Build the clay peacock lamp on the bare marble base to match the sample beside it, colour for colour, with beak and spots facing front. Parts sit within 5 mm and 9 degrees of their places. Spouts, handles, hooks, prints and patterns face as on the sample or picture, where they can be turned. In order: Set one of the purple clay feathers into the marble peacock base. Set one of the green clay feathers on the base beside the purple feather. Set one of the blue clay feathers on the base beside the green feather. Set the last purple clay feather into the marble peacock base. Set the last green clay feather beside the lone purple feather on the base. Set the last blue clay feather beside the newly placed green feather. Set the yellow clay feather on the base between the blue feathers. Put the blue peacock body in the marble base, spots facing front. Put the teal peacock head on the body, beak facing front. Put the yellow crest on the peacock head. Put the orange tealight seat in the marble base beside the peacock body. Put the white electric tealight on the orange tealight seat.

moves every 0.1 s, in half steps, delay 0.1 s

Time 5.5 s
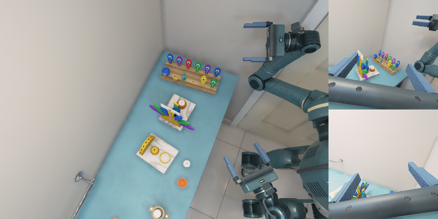C569 R566674386400506508505467594110e604744385 L560703295461506592592505539110e582725173

hold
R500496500 L500496500
R500486500e500486500 L500486500e500486500
R500472500e501472499 L500472500e500472500
R500460500e500460500 L500460500e500460500
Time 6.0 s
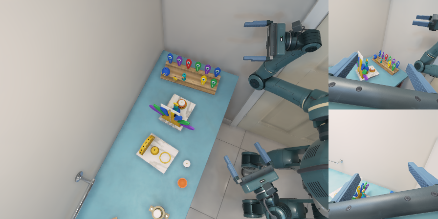C569 R566672386400507508505467594110e604743386 L560701295461506592592505539110e582724173

R500452500e497452503 L500452500e497452500
R500452500e499450504 L500452500e497454500
R500458500e500458500 L500458500e500460500
R500458500e500458500 L500458500e500458500
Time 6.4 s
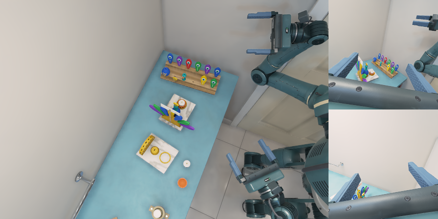C569 R566662386401507508505467594110e604732386 L560691295461506592592505539110e581714173

R500458500e500460500 L500458500e500458500
R500458500e500458500 L500458500e500458500
R500460500e500460500 L500460500e500460500
R500462500e500462500 L500462500e500462500
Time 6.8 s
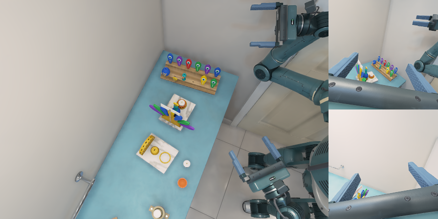C569 R566652386400507508505467594110e604723386 L560681295461506592592505539110e581704173

R500462500e500462500 L500462500e500462500
R500462500e501464499 L500462500e500462500
R500464500e501466496 L500464500e501464499
R500472500e501474493 L500472500e504470498
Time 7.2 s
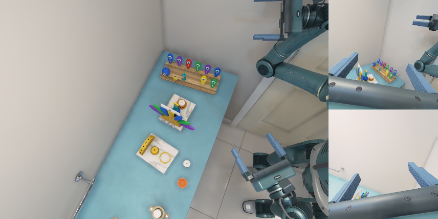C569 R566644386400506508505467594110e604714386 L560673295461506592592505539110e581696173

R500486500e501486496 L500486500e503482500
hold
hold
hold
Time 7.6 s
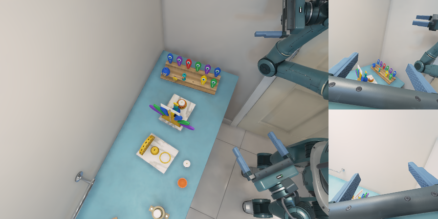C569 R566641386400507507505467594110e604711385 L560670295461506592592505539110e582692173

hold
hold
B502501499
B508505495
B518510489
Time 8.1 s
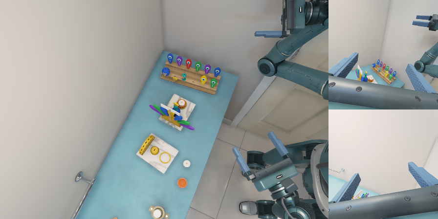C569 R565641386401506508506467594110e603711385 L559670295462506592592505538110e580692173

B527514483
B535518479
R497500500 B543523474
B549526470
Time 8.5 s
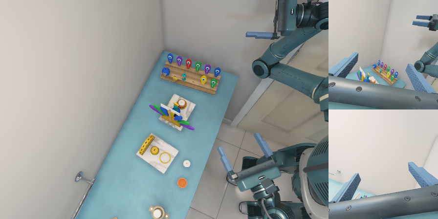C569 R558641386401506513510467594110e598711383 L547670295466506594594505533110e565692172

B553528468
B556529466
B558529465
B558530464
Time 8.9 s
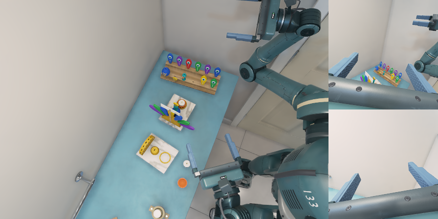C569 R543641386403506525521467592110e580711378 L521670296478506597597505522110e521692173

B557529465
B554528467
B550526470
B544523473
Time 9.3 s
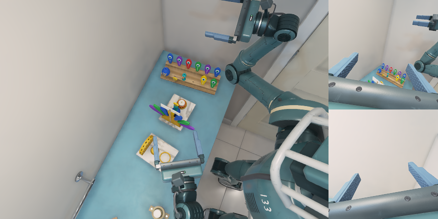C569 R530641387406507533530467590110e569711377 L501670300487506599599505513110e494692177

B537519477
B529515482
B520511487
B512507493
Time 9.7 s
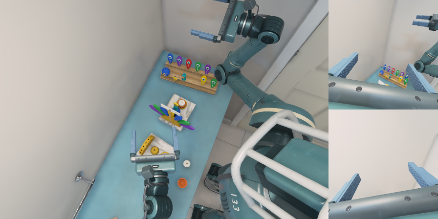C569 R521641389408507540535467588110e559711376 L486670304493506600600505506110e469692182

hold
hold
hold
hold
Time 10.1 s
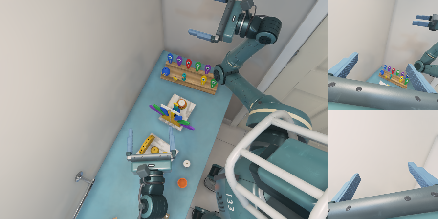C569 R521641389409506540536467587110e557711376 L485670305494506600600505506110e465692183

hold
hold
hold
R501506501503498497460 L501512501497498497468
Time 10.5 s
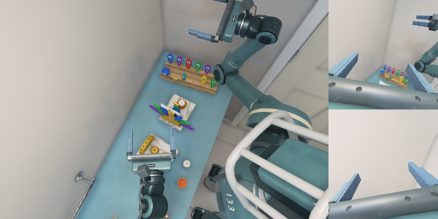C569 R521641389409506540536467587110e557711376 L485670305494506600600505506110e465692183

R500512503505496491460 L501528501493496496500
R502524507509494484460 L501554501485492492500
R505534510513492477460e542510511 L503576503480488487500
R506540511514488472460e570512518 L506592503477484484500
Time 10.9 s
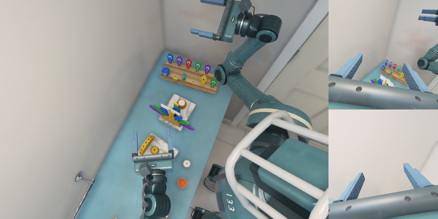C569 R521645390408513537530459586085e559712376 L485679305490515598599501510087e465694184

R505544513517488469460e585510520 L506602503474482484500
R505546513517488469460e587506517 L504604501474482484500
R506546511518486471465e587500511 L504604501474480484500
R508544512518486471500e582494507 L504604501475478486500
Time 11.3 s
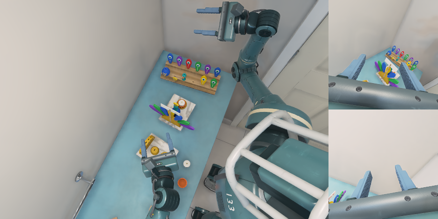C569 R522656393410531531508442581045e581713380 L486704306479537590596491527078e466704191

R508546512517488469500e578488506 L506606500475478486500
R509546514517488469500e575482503 L504606498477476487500
R508544512517488469500e555484501 L503604500477474490500
R509544514517488469500e543482501 L506604500478472491500
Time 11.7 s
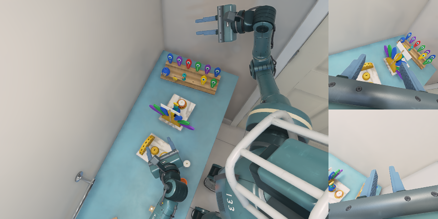C569 R524664396415545528489433574028e594711381 L487725306469553579589488543078e469712197

R508546515517486469500e544482499 L504602498478472491500
R509544514517486469500e535484500 L504602498480470493500
R509544514517486469500e521488500 L504602498481470494500
R509544514516484471500e508496500 L506602497483470495500
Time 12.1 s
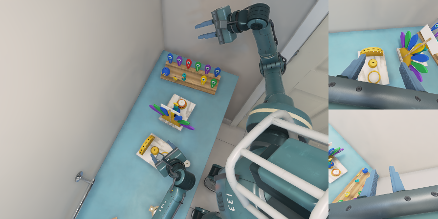C569 R526674399425561527466430562028e603707381 L488748306457567561577491564078e475723206

R509544514516482471500e503500500 L504600498483470498500
R511544512513482471500 L504594498486472498500
R509544514513482471500 L504582498487478496500
R509544514511480473500 L504560498491486498500
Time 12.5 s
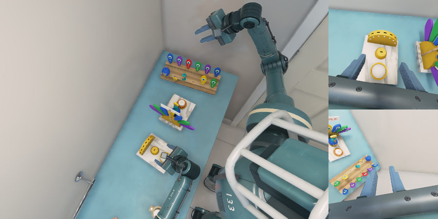C569 R528684402437573525443434548028e604707381 L489769305448574542561498580078e483733214

R511542512510478471500 L501536499497494500500
R511542512509476473500 L500516500
R511542512509476473500 L500504500
R511542512509476473500
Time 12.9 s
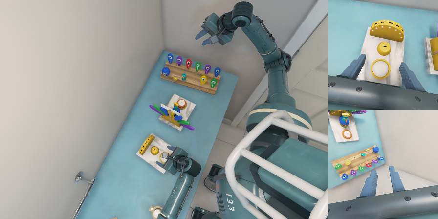C569 R530694404449584521422445531028e607704381 L489776305446575538557500582078e487736216

R509540514509474475500
R509542514510474477500
R509542514512476475500
R509542514513474477500
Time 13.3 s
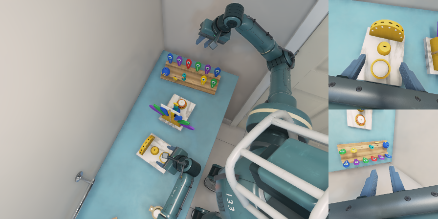C569 R533705408465591519408462509028e609700381 L489776305446575538557500582078e487736216

R511540515512472478500
R511542515512472478500
R509542517509472478500
R509542514505472480500
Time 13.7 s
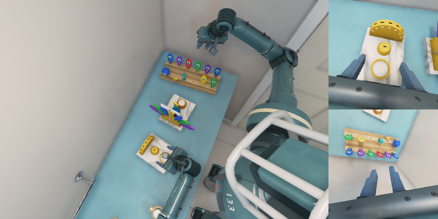C569 R534713411475594521403477488028e611699381 L489776305446575538557500582078e487736216

R509542514500472479500
R509542511496470478500
R509540511492470479500
R508540510489472479500
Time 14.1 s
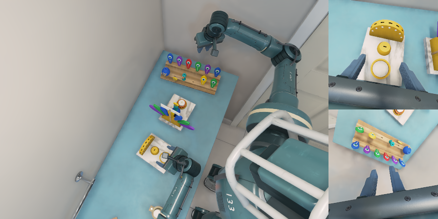C569 R537724414488598514407494464028e611693383 L489776305446575538557500582078e487736216

R510538509488472481500
R510536509485474481500
R509536508483474480500
R506534508483474480500
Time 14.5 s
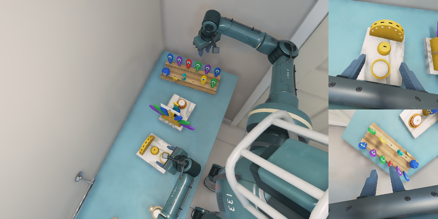C569 R539732416501600502416502445028e605694384 L489776305446575538557500582078e487736216

R507534507482474481500
R509532508482474481500
R510532509483474480500
R510534509483474480500
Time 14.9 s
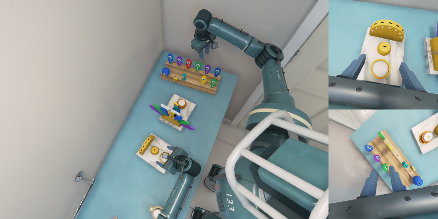C569 R541739418515599491428505431028e597699385 L489776305446575538557500582078e487736216

R510534509482474478500
R509532511482476478500
R509530511483476480500
R510532509482474481500
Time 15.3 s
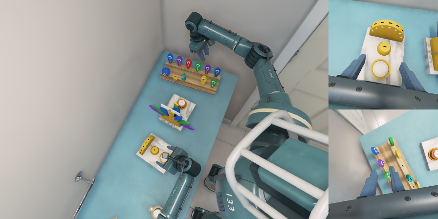C569 R543746420533593482443504418028e587699386 L489776305446575538557500582078e487736216

R512532511482474481500
R509534511485476481500
R510534509488478484500e456500495
R509530505492486490500
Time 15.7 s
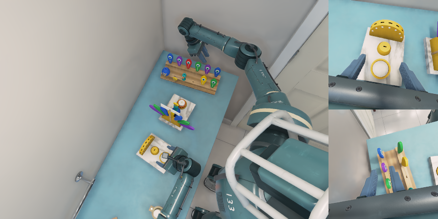C569 R546754422551583479462499407028e574698385 L489776305446575538557500582078e487736216

R507526501496494496500
R506516500
R503506500
hold
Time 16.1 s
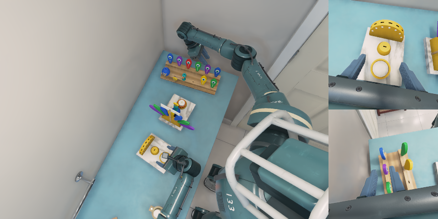C569 R547758422553582478465498406028e572699385 L489776305446575538557500582078e487736216

hold
L501512499
L503524500500498500500
L503534500
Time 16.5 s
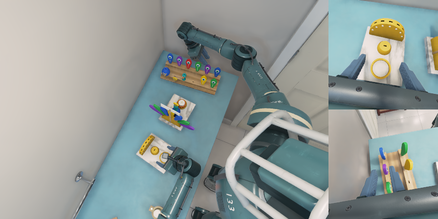C569 R547758422553582478465498406028e573699385 L489779305446575537557500582078e488737216

L503538500500498500500
L501536501
L501530501
L501522499
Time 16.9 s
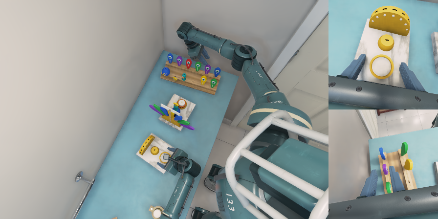C569 R547758422553582478465498407028e573699385 L489786305445575537556500583078e490738216

L500514500
L499514499
L500514497497500500460
L500514497497500497460
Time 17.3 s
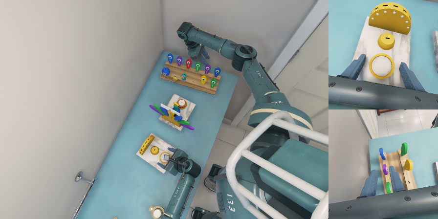C569 R547758422553582478465498407028e573699385 L489787305445574538556499583077e491739216

L498514496497500497460
L497514497497500497460
L497514497497500497460
R499500501 L499514499496500499490
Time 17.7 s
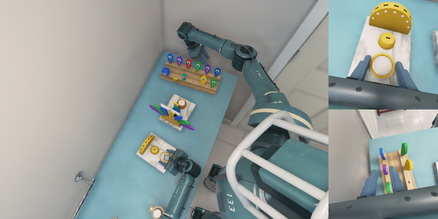C569 R547758422553582478465498407028e573699385 L490787305445575537556499583057e490739216

L497514497497500500490
L498514496497500500490
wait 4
R501508499 L498506496
R504520498 L497500497
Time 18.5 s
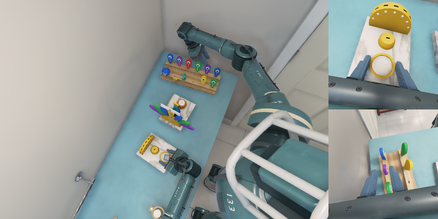C569 R547758422553582478465498407028e573699385 L490787306445574538556499583057e491739216

R510532495500500503500 L494498497497496497500
R512540492499500504500 L493498499497492500500
R512542492 L493496499499490501500
R510542495 L493496499499490501500
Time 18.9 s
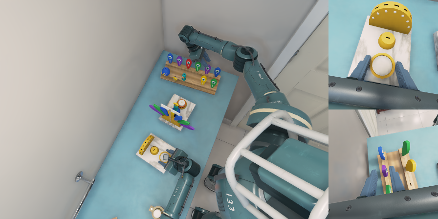C569 R549764421552583478464498407028e575701385 L489787305445576535554499584057e491739217

R508534497 L492496500499490501500
R506522497 L493496502501492501500
R503510497 L494496503501492501500
L496496502501490501500
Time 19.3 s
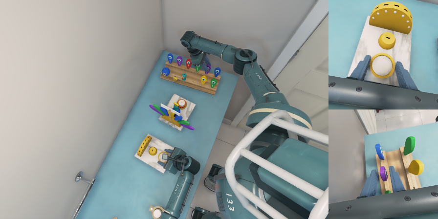C569 R551772420552583478464497407028e575704384 L487787305443576531548500588057e492739218

R500500500 L496498502501490501500
L496498502500492500500
L496498499500492500500
L496498499500490500500
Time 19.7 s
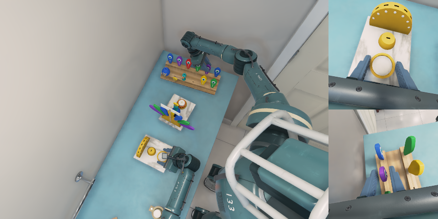C569 R551772420552583478464497407028e575704384 L486787306441576527542500591057e493740220

R500500500 L494498500501490501500
L494498500501490501500
L494498500500490500500
L494498500500492500500
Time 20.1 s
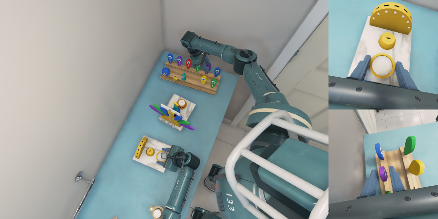C569 R551772420552583478464497407028e575704384 L485787306439575524536500593057e494740222

L494498500500492500500
L494498500501490501500
L496498502501490501500
L497498500500492500500
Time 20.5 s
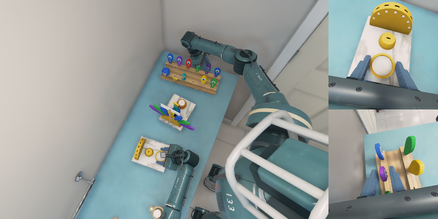C569 R551772420552583478465497407028e575704384 L484787306437575519529500596057e496741224

L496498499500492500500
L494498500500490500500
L494498500500490500500
L496498502501490501500
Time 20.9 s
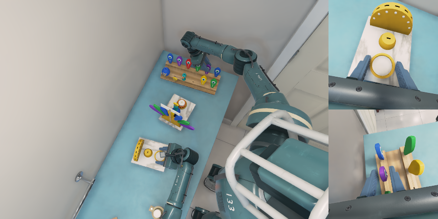C569 R551772420552583478465497407028e575704384 L483787306437576515524500597057e496741226

L494498500501490501500
L494498500500492500500
L496498499500492500500
L497498500501492501500
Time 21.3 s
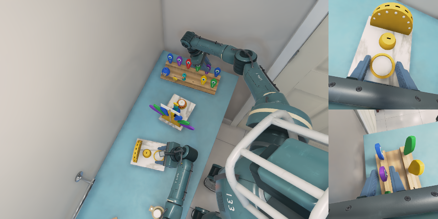C569 R551772420552583478465497407028e575704384 L482787306436576511517500599057e497741228

L497498500501492501500
L497498500500492500500
hold
L500498500
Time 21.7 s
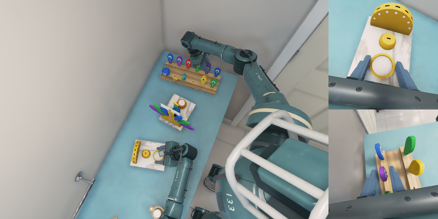C569 R551772420552583478465497407028e575704384 L481787306435576507511500599057e498741229

hold
R500500500500500500472
hold
hold
hold
